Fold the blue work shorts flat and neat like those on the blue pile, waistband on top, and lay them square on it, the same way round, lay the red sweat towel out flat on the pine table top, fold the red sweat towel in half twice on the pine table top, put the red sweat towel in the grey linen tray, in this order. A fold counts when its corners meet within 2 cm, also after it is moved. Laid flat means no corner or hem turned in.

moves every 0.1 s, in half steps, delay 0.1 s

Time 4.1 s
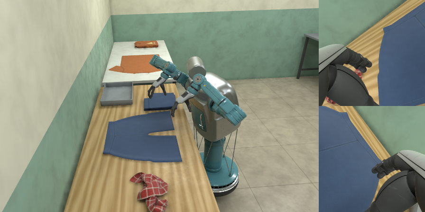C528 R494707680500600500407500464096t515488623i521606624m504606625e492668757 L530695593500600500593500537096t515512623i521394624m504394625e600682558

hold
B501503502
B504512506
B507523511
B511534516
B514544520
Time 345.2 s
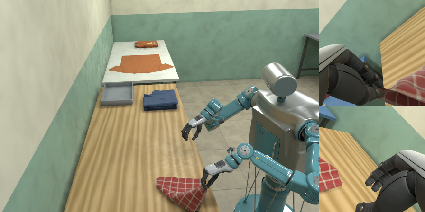C528 R539708544472595488412469464034t515522625i521571626m504571626e581723608 L547712461470595491591531527000t514460624i522447626m504448626e643691431

L500500508500496498500 B497516489
L500500508500496500500 B497516489
L500500506500496500500 B497516489
L500500506500494500500 B497516489
L500500506 B498515490
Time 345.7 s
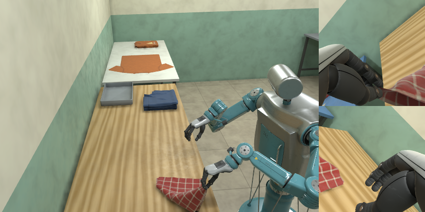C528 R542708542471595489411469468034t515522625i521571626m504571626e587723604 L547712461470595491591531527000t514460624i522447626m504448626e639691426

L500500508500496500500 B498515490
L500500508500496500500 B497515490
L500500506500496500500 B497514489
L502500506500496500500 B497514490
L500500508500496500500 B497514490
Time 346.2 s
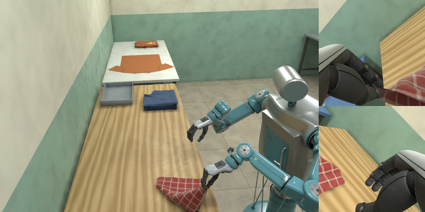C528 R546708541471595490409469471034t515522625i521571626m504571626e593723601 L547713461470595491591531527000t514460624i522447626m504448626e636692422

L500500506500496500500 B498514490
L500498506500496500500 B498513491
L500500506500496500500 B498513491
L502500506500496500500 B497513491
L502500506500496500500 B497512491
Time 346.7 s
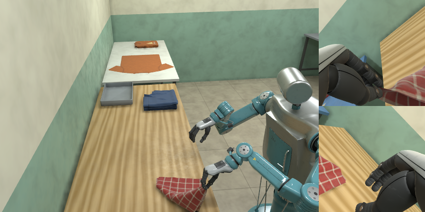C528 R548708539470595491408469475034t515522625i521571626m504571626e598723597 L547713461470595491591531527000t514460624i522447626m504448626e632692418

L500498506500496500500 B498512492
L498500506 B498512492
L500502504500498500500 B498511492
L502500504500496500500 B498510493
L500498508 B498510493
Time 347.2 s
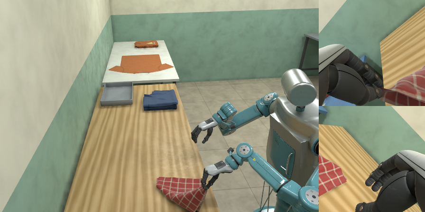C528 R551708537470595492408469477034t515522625i521571626m504571626e602723594 L547713461470595491591531527000t514460624i522447626m504448626e629692416

L500500506500498500500 B498510493
L500500504500496500500 B498510493
L500500504 B498509494
L500500504498498500500 B499509494
L500500504500498500500 B499508494
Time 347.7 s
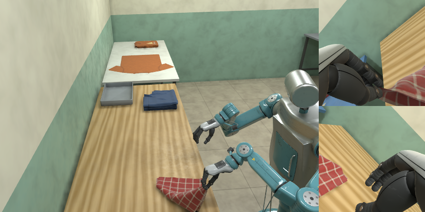C528 R553708536470595493407469480034t515522625i521571626m504571626e605723591 L547712461470595491591531527000t514460624i522447626m504448626e627692414

L500500504500498500500 B498508494
L500500504500498500500e496492502 B498507495
L502498502500498500500 B499507495
L500500502 B499506496
L500502504500498500500 B499506496
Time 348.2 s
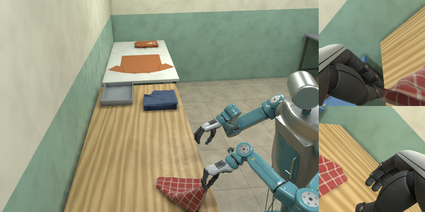C528 R554708535470595493407469482034t515522625i521571626m504571626e608723589 L547713461470595491591531527000t514460624i522447626m504448626e625691412

B499505496
L500500502 B499505496
L500500502500498500500 B499505497
B499504498
B499503498
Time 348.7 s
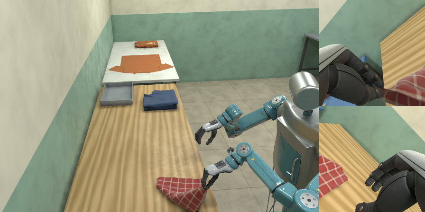C528 R555708534470595494406469483034t515522625i521571626m504571626e609723588 L547713460470595491591531527000t514460624i522447626m504448626e624691411

L500500502 B500503498
B500502498
B500502499
hold
B500501499
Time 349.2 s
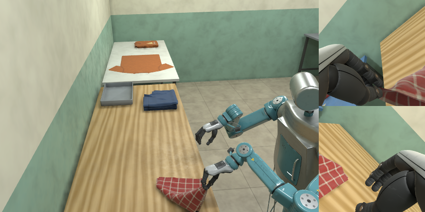C528 R555708534470595494406469483034t515522625i521571626m504571626e610723587 L547713460470595491591531527000t514460624i522447626m504448626e623691410

hold
hold
hold
R506510492498500502500t500498500i500503500m500502500
R512520482498500504500t500497500m500503500
R516526476498502504500
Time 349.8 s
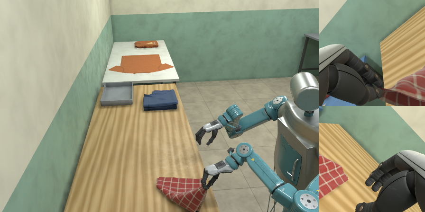C528 R556710533469595493407468484036t515521625i521572626m504572626e611725587 L547713460470595491591531527000t514460624i522447626m504448626e623691410

R518530472496502506500
R518534470494504508500
R518538468494504508500
R518540466494504508500
R518540464492506510500
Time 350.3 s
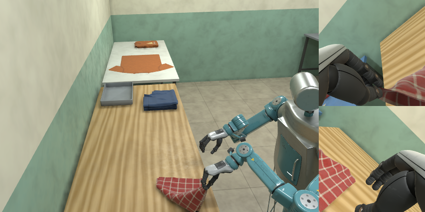C528 R561719525462592490408461488040t515520625i521574626m504574626e618733584 L547713460470595491591531527000t514460624i522447626m504448626e623691410

R514540464492508510500
R510542464492508510500
R506542466492508512500
R506540468492510514500
R506538470492510514500e526520488
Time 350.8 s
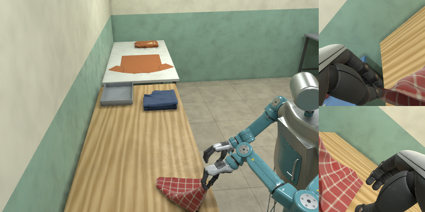C528 R564730515452587487412452498040t515519625i521574626m504574626e627741580 L547713460470595491591531527000t514460624i522447626m504448626e623691410

R504536470492512512500e522516486
R504534472492512512500
R504530476492512512500
R504528480494510512500
R502522482494510512500
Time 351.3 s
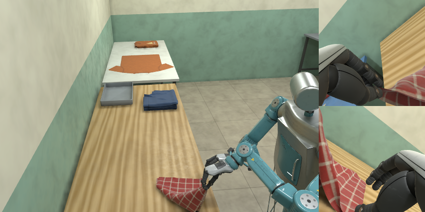C528 R565738508441580487419442511040t515519625i521574626m504574626e633745575 L547713460470595491591531527000t514460624i522447626m504448626e623691410

R502520486496508510500
R502514488496508508500
R502508494
hold
hold
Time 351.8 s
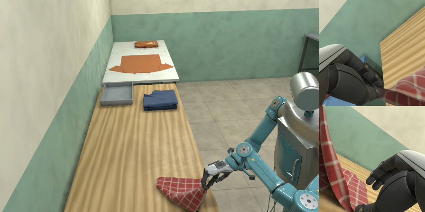C528 R565742505435575488425437518040t515519625i521574626m504574626e635746573 L547713460470595491591531527000t514460624i522447626m504448626e623691410

R500500500
Rt500499500i500502500m500501500
R498498494496502500500t500496500i500504500m500504500
R494496490492502500500
R492494486490504500500
R492492482488506502500
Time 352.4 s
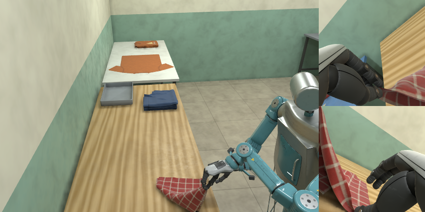C528 R564741503435574486425438523047t514516625i521577626m504578626e635746570 L547713460470595491591531527000t514460624i522447626m504448626e623691410

R490492478486506504500
R488492478484506504500e484490482
R488490476482506504500e472482484
R488490476482508504500e472480484
R488490476482508506500e474480482
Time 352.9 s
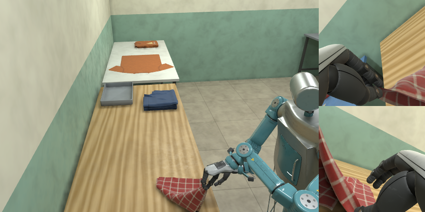C528 R561739496431569479429440537047t514516625i521578626m504578626e631743565 L547713460470595491591531527000t514460624i522447626m504448626e623691410

R490490476484508506500e476480482
R490492478486506506500e482482482
R492492480486506506500e488486482
R494492484488504504500e488488484
R494496488492504504500e490490488
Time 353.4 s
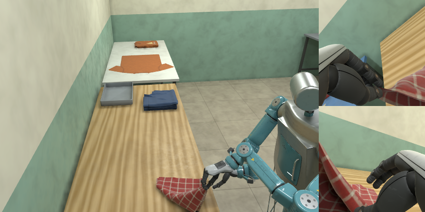C528 R558736490426562474435443549047t514516625i521578626m504578626e626738560 L547713460470595491591531527000t514460624i522447626m504448626e623691410

R496498492e494492492
R498498498498500500500
hold
hold
hold
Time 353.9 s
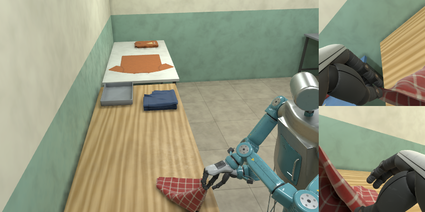C528 R557736489425561474436443551047t514516625i521578626m504578626e626737559 L547713460470595491591531527000t514460624i522447626m504448626e623691410

hold
R502502498498506508500e494494494
R502504496498510516500e488486490
R500506494498512520500e486482482
R498508492498514522500e486480476
R496508490500512520500e488478470
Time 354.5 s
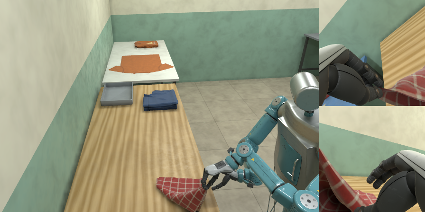C528 R557736489417551479447437557047t514516625i521578626m504578626e623734555 L547713460470595491591531527000t514460624i522447626m504448626e623691410

R492508490502510518500e492480470
R490510490502508512500e498484472
R486512490500504506500
R478514490
R472512492500500500500
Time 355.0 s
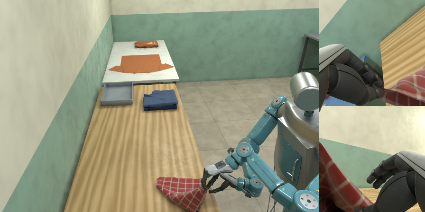C528 R554739486410540485459431560047t514516625i521578626m504578626e622730548 L547713460470595491591531527000t514460624i522447626m504448626e623691410

R480508496
hold
hold
hold
Rt501505500i500497500m500497500
Rt501507500i500495500m500494500
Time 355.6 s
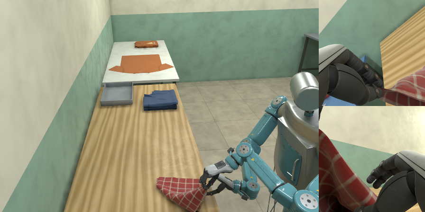C528 R551740485410540485459431560047t514516625i521577626m504578626e622729547 L547713460470595491591531527000t514460624i522447626m504448626e623691410

Ri500494500
Rt500505500i500494500m500494500
Rt500505500i500494500m500494500
Rt500505500i500494500m500494500
Rt500505500i500494500m500494500
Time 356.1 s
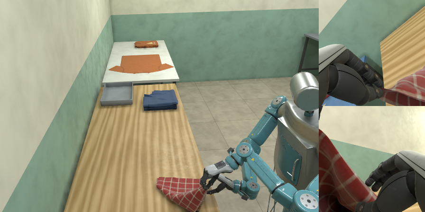C528 R551740485410540485459431560029t515525625i521568626m504569626e622729547 L547713460470595491591531527000t514460624i522447626m504448626e623691410

Rt500505500i500494500m500494500
Rt500505500i500494500m500494500
Rt500505500i500494500m500494500
Rt500506500i500494500m500494500
Rt500506500i500494500m500494500
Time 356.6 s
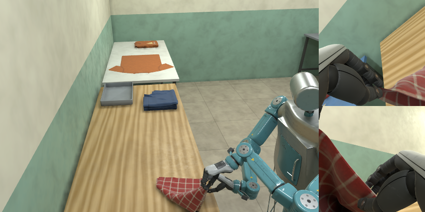C528 R551740485410540485459431560013t516532625i521559626m504560626e622729547 L547713460470595491591531527000t514460624i522447626m504448626e623691410

Rt500506500i500493500m500494500
Rt499506499i500493499m500494499
Rt499506499i500493498m500494499
Rt500506500i500494499m500494500
Rt500504500m500495500
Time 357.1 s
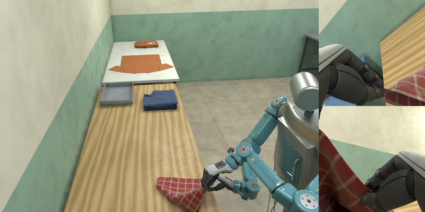C528 R551740485410540485459431560000t515538625i521552626m504551626e622729547 L547713460470595491591531527000t514460624i522447626m504448626e623691410

Rt501507498m500498499
Rt501512496i499491497m500496497
Rt501516495i498489496m500495497
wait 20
R496492500500498498500 L498492498
R494484498e484488508 L496484498
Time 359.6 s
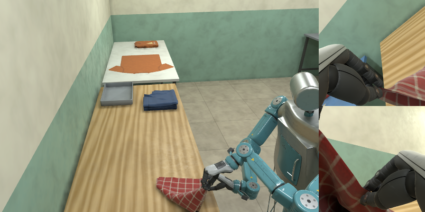C528 R551740485410541485459431560000t514538626i521552626m503550626e622729547 L547713460470595491591531527000t514460624i522447626m504448626e623691410

R494476496498496496500e478482508 L494478498
R494474496498496494500e478482512 L494474496
R492470496500494492500e474478514 L494470494
R490468496500494492500e472474514 L492468494
R492466496500494492500e476476512 L490466496
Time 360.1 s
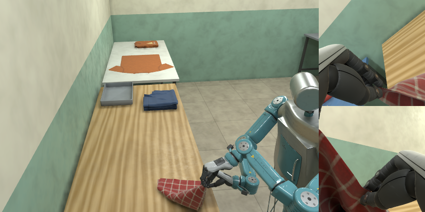C528 R549733484413545481453434558000t514538626i521552626m503550626e615723550 L545706459470595491591531527000t514460624i522447626m504448626e622687411

R492466496500494492500e476474512 L492466496
R492468496500494494500e474470510 L492468494
R492470496500494494500e480474508 L492472494
R492476496500496494500 L494478496
R494482498500496496500 L496482498
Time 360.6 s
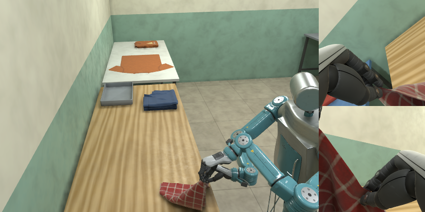C528 R547725483417551476446437556000t514538626i521552626m503550626e610717552 L543697458470595491591531527000t514460624i522447626m504448626e621683412

R498490498 L498490498
hold
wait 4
Rt502514496i500491497m501497498
Rt502506497i500499499m501502499
Rt501497498i500506499m501509499
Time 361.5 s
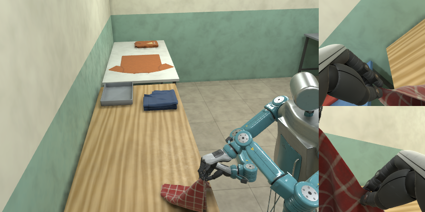C528 R546723482418552475444438555000t514538626i521552626m503550626e610716553 L543696458470595491591531527000t514460624i522447626m504448626e621683412

Rt501494499i500511501m500511500
Ri500510499m500509500
Rm500504500
Ri500501499
hold
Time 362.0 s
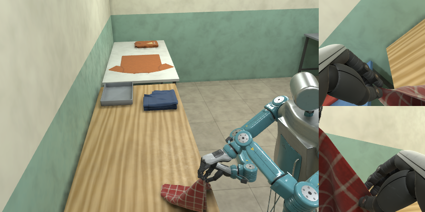C528 R546723482418552475444438555014t515532625i521561625m504561625e610716553 L543696458470595491591531527000t514460624i522447626m504448626e621683412

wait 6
R502506506498502498500
R504514512496502498500
R506516514494502498500
R506516512494504498500
R504514512496504498500
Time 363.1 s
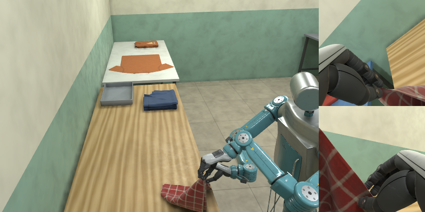C528 R547726485419552475444440558014t515532625i521561625m504561625e610719554 L543696458470595491591531527000t514460624i522447626m504448626e621683412

R504516514496504498500
R506516514494504498500
R506514512
R506514512496502500500
R504516512494504498500
